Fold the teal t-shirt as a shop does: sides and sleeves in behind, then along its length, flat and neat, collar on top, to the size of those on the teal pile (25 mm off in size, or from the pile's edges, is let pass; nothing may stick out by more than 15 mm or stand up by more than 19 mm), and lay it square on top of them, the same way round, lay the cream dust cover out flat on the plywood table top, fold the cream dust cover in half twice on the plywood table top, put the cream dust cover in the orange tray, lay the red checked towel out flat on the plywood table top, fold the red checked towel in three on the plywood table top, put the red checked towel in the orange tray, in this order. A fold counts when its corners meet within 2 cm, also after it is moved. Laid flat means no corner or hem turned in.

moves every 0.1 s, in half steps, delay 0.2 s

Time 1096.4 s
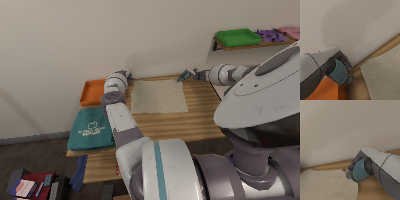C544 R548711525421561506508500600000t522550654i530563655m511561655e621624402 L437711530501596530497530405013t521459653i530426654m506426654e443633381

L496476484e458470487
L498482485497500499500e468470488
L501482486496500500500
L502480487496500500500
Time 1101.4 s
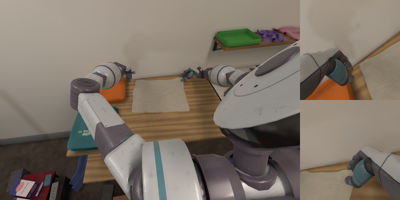C544 R557712532421561506507500600027t521534653i530582655m506582654e615633401 L442694514501598518497518402013t521459653i530426654m506426654e422607373

R518498504
R518498504
R515496503
R510498501
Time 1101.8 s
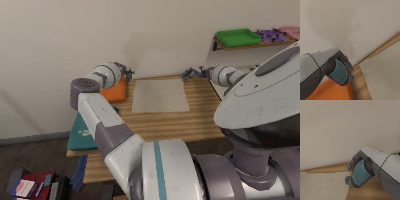C544 R561711532421561506507500600026t521534653i530581655m506581654e615634400 L442694514501598518497518402013t521459653i530426654m506426654e422607373

R508498502
hold
hold
hold
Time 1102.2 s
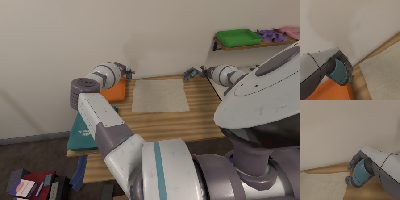C544 R563711533421561506507500600026t521534653i530581655m506581654e615635400 L442694514501598518497518402013t521459653i530426654m506426654e422607373

hold
R502496492503500496500t500499500i500502500m500502500 L500498496t500502500i500498500m500498500
R502490478506498494500t500495500i500505500m500505500e573454500 L499498489498500501500t500505500i500495500m500494500
R504478463510498490500t500494500i500507500m500507500e605438496 L498494480t500508500i500492500m500491500
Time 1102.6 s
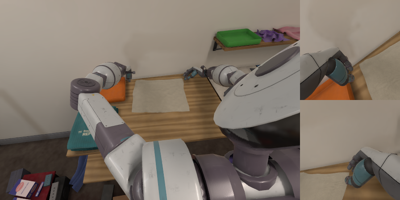C544 R563711532422562506507499600027t521534653i530581655m506582654e617633400 L442695514501598518497518402013t521459653i530425655m506426654e422607372

R502474451513496486500t500495500m500505500 L501492474t500510500i500490500m500489500
R503466441517494481500 L500488468497498499500t500509500i500491500m500491500
R502466435519492480500 L497490463
R501464433521492479500 L496488461497498499500
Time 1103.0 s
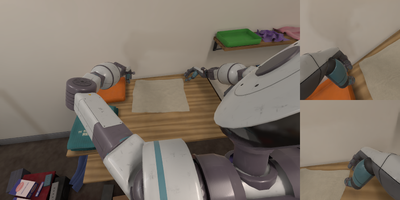C544 R564707524428569511505490599039t521528653i530588655m506588654e639621398 L442693509500599517497517401035t521469653i530415654m506414654e418604369

R501466433519492480500 L500488459e470476475
R502466435518492479500 L502486458498498501500e472472474
R503466436518492479500 L503484457496498500500
R501464437518494479500 L505486456
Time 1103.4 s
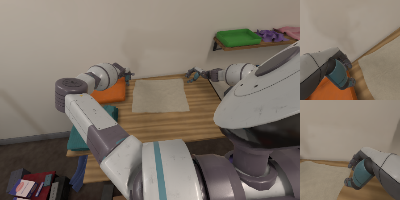C544 R565700511439577518498476597039t521528653i530588655m506588654e658617390 L442690501500599516499516401039t521472653i530412654m506412654e412599364

R500466438513494479500 L505486456496500500500
R494466441501498477500 L506486453493500499500
R491466443490502474500e489376513 L506482453491500500500e478478473
R489464444483504470500e470362517 L505482451491500500500e479474475
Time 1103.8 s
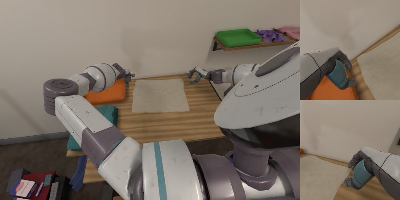C544 R566693499451584524491468594039t521528653i530588655m506588654e668609385 L443687492499599513499513401040t521472653i530412654m506412654e406596357

R489468444481504470500e465376515 L504482450490500499500e480476472
R484466447482504469500e461396513 L508478449490500499500
R481468446482506469500e466424510 L509480447490500499500
R475466447482506469500e465442511 L511478446491500500500
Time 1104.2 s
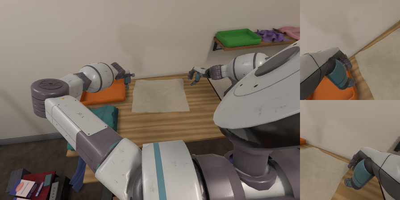C544 R564686487470594516489480597039t521528653i530588655m506588654e663587387 L444683481500600507499507400040t521472653i530412654m506412654e402591352

R473466448482506469500e469462510 L511478446491500500500
R470468455484504472500e472476511 L511478450491500500500
R475476459485504477500e475490512 L509484454491500500500
R482482471487502482500 L508486466
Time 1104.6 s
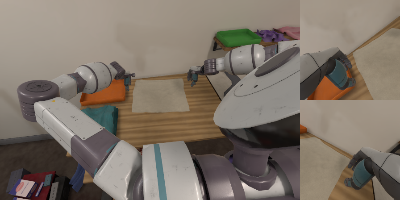C544 R560680476490599506490492599040t521528653i530588655m506588654e658579389 L446679470499600501499501400040t521472653i530412654m506412654e397588345

R487486480492502486500 L508488477496500500500
R492496491495500491500 L504496486
hold
L500500500
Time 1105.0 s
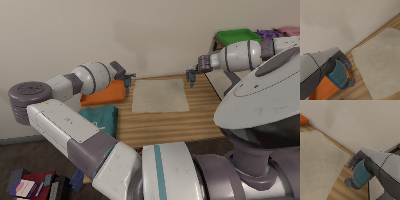C544 R557677470500600501490499600040t521528653i530588655m506588654e654576390 L447677464499600498500498400040t521472653i530412654m506412654e395586342

R500500500
R498500501t500503500i500497500m500498500 L501500502t500498500i500501500m500501500
R497502506500502500500t500504500m500499500 L502504508t500496500m500500501
R495508512t501510499i500494499m500498500 L504508519t501489498i500505499m500502499
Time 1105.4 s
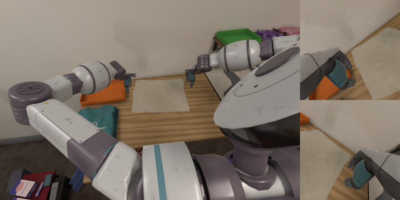C544 R557677471500600500490500599039t521529653i530588655m506588654e654576390 L447677464499600498500498400039t521471653i530412654m506412654e395586342

R493516520500504500500t500501500i500499500m500498500 L507516533t500499500i500502500m500502500
R491522528500504500500t500498500 L508520543t500496499i500503499
R489528534500504500500 L511528549t500505501i500499501m500501501e533508546
R487532535500504500500 L511534551e534510545
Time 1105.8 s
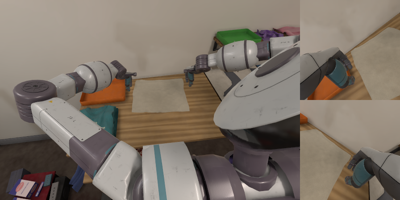C544 R556679474500600500492500600031t522533653i530585655m506585654e650578393 L449679470499600498499498400031t522466653i530415654m506414654e399588347

R488534532500506500500 L511536551502502499500e534516545
R489540529500506500500 L510540547
R491540528503506501500e472528516 L507542542
R491538528503504501500e473522513 L508538539
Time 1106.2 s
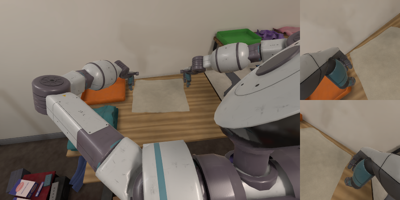C544 R553687480500600499496501600034t521531653i530585655m506585654e644584396 L451687480500600498499498400035t522469653i530414655m506414655e406591357

R493542525500504500500 L505542534
R495544524500506500500 L503546530
R495546519 L503546526
R495546516503506501500e478530510 L501546522
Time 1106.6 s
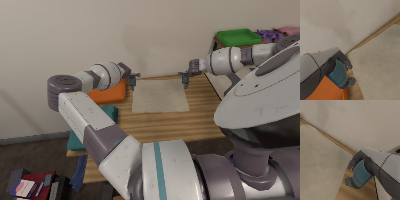C544 R552695486500600499500501600034t521531653i530585655m506585654e638589399 L452695487500600498498498400035t522469653i530414655m506414655e412596363

R499548514e478532510 L501548518
R498548513e480532509 L499548514
R499548510500500500500e483532507 L499548510e518524515
R500544509e485528506 L498544508e516522512
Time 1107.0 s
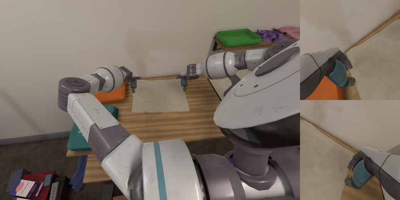C544 R551705489500600500502500600034t521531653i530585655m506585654e634596401 L452705491500600498499498400035t522469653i530414655m506414655e416603368

R500534504 L498534505e512518509
R499524503 L501526502e507516505
R500514500 L500514500e504508503
hold
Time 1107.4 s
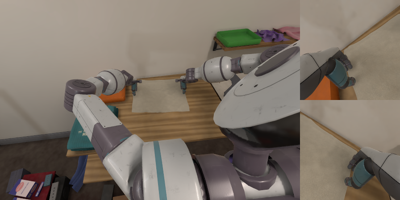C544 R551712490500600500502500600034t521531653i530585655m506585654e632600402 L452713493500600498498498400035t522469653i530414655m506414655e419607370

hold
hold
hold
R500502500 L500502500
R500504500 L500504500
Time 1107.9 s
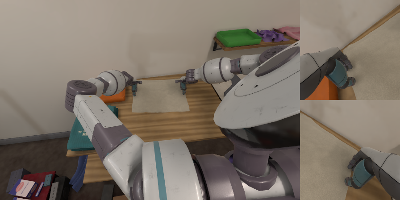C544 R551713490500600500502500600034t521531653i530585655m506585654e632601402 L452713492500600498499498400035t522469653i530414655m506414655e419607370

R500506500 L500506500
R500506500 L500508500
R500506500 L500508500
R500508500 L500506500
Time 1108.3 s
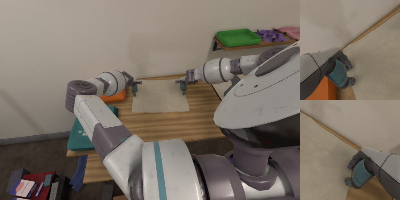C544 R551714490500600500502500600034t521531653i530585655m506585654e631602402 L452714492500600498499498400035t522469653i530414655m506414655e419608370

R500508500 L500506500
R500508500
R500508500 L500508500
hold
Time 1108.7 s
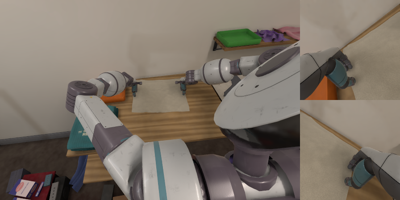C544 R551715490500600500502500600034t521531653i530585655m506585654e631603402 L452715493500600499499499400035t522469653i530415655m506414655e419608370

hold
hold
L500508500497502499500
hold
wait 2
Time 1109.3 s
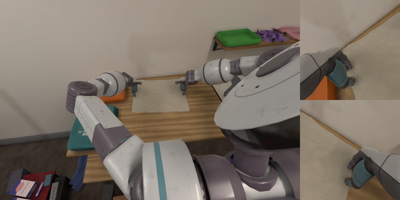C544 R551715490499600500502500600034t521531653i530585655m506585654e631603402 L452715493501600499498499400034t522469653i530415655m506414655e419609370

R500500500i501500499 L501500497
R499490498 L501490497
R500478496499500498500 L502478495i500500499
R500466488 L501466490
R499468478i499500501 L502468478
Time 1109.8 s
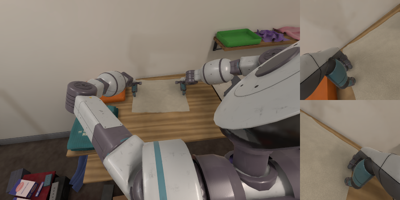C544 R551714490500600500502500600034t521531653i530585654m506585654e632601402 L452714492500600498498498400035t522469653i530415655m506414655e418607369

R500476468e518478495 L503476469i500500501
R499484457e519476494 L502484458i500500501e473474476
R498484451e523476492 L502486451498498501500
R494488441e523482492 L503488443
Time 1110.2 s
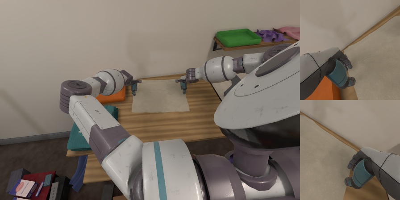C544 R551708485500600500502500600034t521531653i530585655m506585654e636597400 L452708487500600498498498400035t522469653i530415655m506414655e413603365

R497492437e523486492 L503492441
R498496439e525492491 L503494443
R497498442e517490493 L502498446
R496504440e515496494 L503504443
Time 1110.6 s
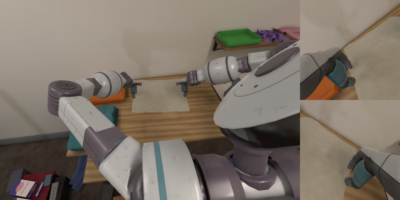C544 R551705474500600500502500600034t521531653i530585655m506585654e641594399 L453706476499600498499498400035t522469653i530415655m506414655e406599358

R496506440e513498495 L502506442
R495510438e513500495 L503510441
R496510440e511502496 L503512443
R497512449e510506497 L502514451
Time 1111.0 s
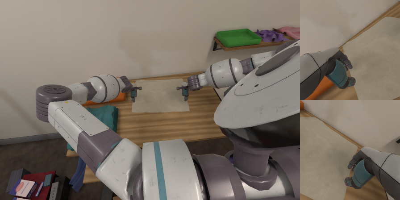C544 R550706461500600500502500600034t521531653i530585655m506585654e644593397 L453706465499600498499498400035t522469653i530415655m506414655e400599350

R499520457e508512498 L502518458
R500522472e506512499 L501522474
R502528483e498514501 L502528483
R501528493 L501530490
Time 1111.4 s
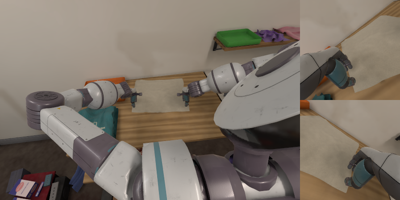C544 R550709451501600500502500600034t521531653i530585655m506585654e645595397 L454709455500600498499498400035t522469653i530415655m506414655e396600345

R499520498 L501520497
R500516496 L499514498
L500506500
hold
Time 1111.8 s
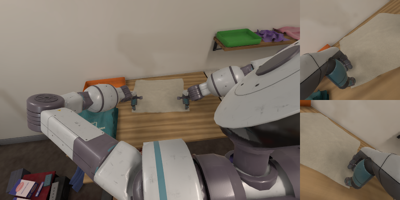C544 R550714450501600500502500600034t521531653i530585655m506585654e645598397 L454714454500600497499497400035t522469653i530415655m506414655e397603345

hold
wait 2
R501502502 L500502500
L500504500
R500504500
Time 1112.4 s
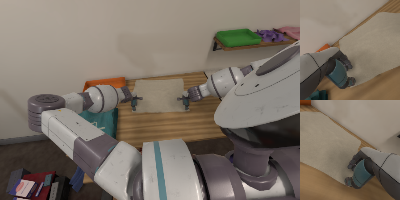C544 R550714450501600500502500600034t521531653i530585655m506585654e645598397 L454715454500600498499498400035t522469653i530415655m506414655e397603346

L499504498
R498504501
R500504500
R500504500 L500504500
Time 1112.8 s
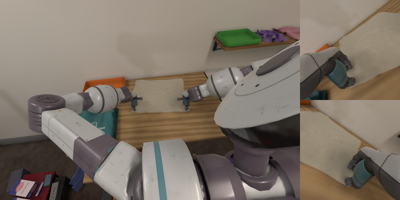C544 R550715450501600500502500600034t521531653i529585655m506585654e645599397 L454715454500600498499498400035t522469653i530415655m506414655e397603345

hold
Ri501501500
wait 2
R501504497 L501504497
R502504492 L501504490
R504504486 L503504485
R505504484 L504504482i500500499
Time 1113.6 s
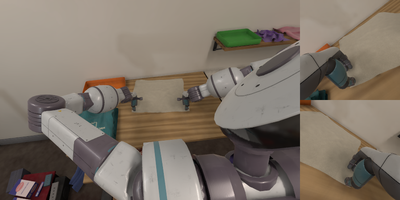C544 R550715449501600500502500600034t521531653i530586655m506585654e645599397 L454715453500600498499498400035t522469653i530415655m506414655e396603345

R505504484 L506504483
R505504484i499499500 L505504484
R505504484 L506502485
R505504484 L505504484i500500501
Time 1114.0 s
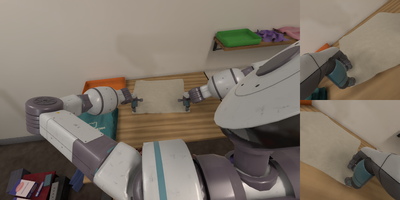C544 R551715447500600500502500600034t521531653i530586655m506585654e647599396 L455715450500600498499498400035t522469653i530415654m506414655e395604343

R505504484 L505504484
R505504484 L505504484m500501500
R505504484 L506504483
R505504484 L505504484i500502500
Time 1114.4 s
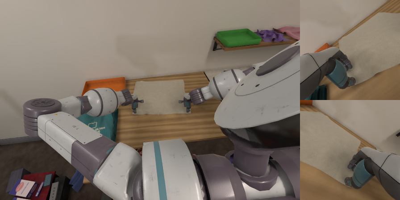C544 R552715444500600500502500600034t521531653i529586655m506585654e648600396 L456715447500600498499498400035t522469653i530414655m506414655e394604341

R505504484t500499500i500499499 L504504482
R505504484 L504504482
R505504484 L505504484
R505504484 L505504484
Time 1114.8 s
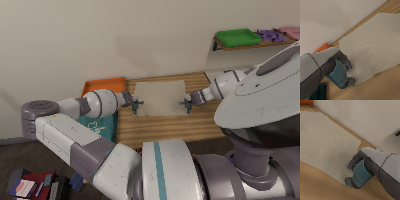C544 R553715441501600500502500600033t521531653i529585654m506585654e650600395 L457715444500600498499498400034t522469653i530415655m506415655e392605339

R504504486t500498501i500500501 L504504486
Li500501499
hold
hold
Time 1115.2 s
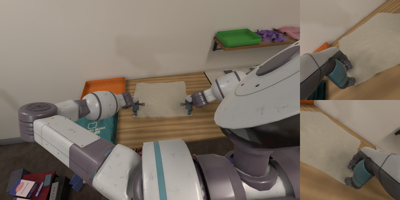C544 R553715438500600500502500600033t521531653i530585654m506585654e651600394 L458715441500600498499498400034t522469653i530415655m506415655e392605338

Rt500498500 Lm500499500
L500502500
R500500500i501500500 L500498500
R500492500 L500490500i500499501
R501480502500498500500 L499476503500502500500
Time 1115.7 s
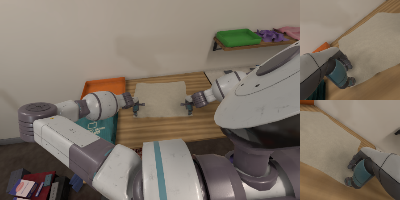C544 R553715438501600500502500600034t521530653i530585655m506585654e651600394 L458715441499600498499498400034t522469653i530416654m506415654e392605338

R501466502t500501500 L500464504
R500460504i499500500e507472496 L499456507
R500456509e507468496 L500456509499500498500
R500456516e509470495 L497456515
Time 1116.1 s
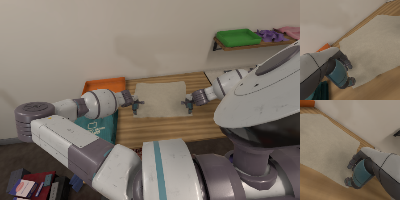C544 R553709439500600500501500600034t521530653i530585655m506585654e653597394 L458709442499600498498498400035t522469653i530415655m506414654e391602336

R502456524e504470495 L497458523
R503460530e503470496 L496458530
R503460537e503472496 L496460537
R504464544e501476497 L495464544
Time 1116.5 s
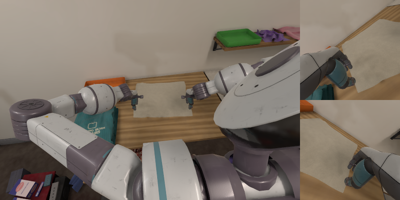C544 R554700443501600500501500600034t521531653i529585655m506585654e654590393 L457700446500600498498498400035t522469653i530415655m506414654e391598337

R506464552501500502500e501478497 L494464551e516480525
R509472552e499484498 L493472552e518482529
R508476551e499490498 L494474551e517486527
R505480545e496490500 L495480544e515490523
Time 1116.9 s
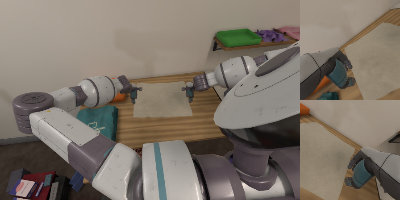C544 R555693453500600500501500600034t521531653i529585655m506585654e654586392 L456693455500600497498497400035t522469653i530415655m506414654e394595342

R503488535 L496486534e512494516
R503494521 L496494521e510494513
L498496508503500501500
R502498503 L499498503
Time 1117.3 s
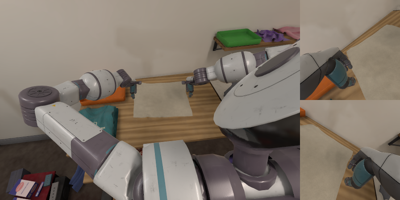C544 R556690460500600500501500600034t521531653i529585655m506585654e653585392 L455690462500600497498497400035t522469653i530415655m506414654e397593346

hold
hold
hold
hold
R498504505 L500504504
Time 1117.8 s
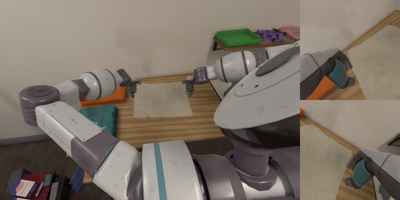C544 R556690460500600500501500600034t521531653i529585655m506585654e653585392 L455690463500600498498498400035t522469653i530415655m506414654e397593346

R498506513 L501506511
R497512523 L503512521
R496516530 L502518529
R497522536 L502524533
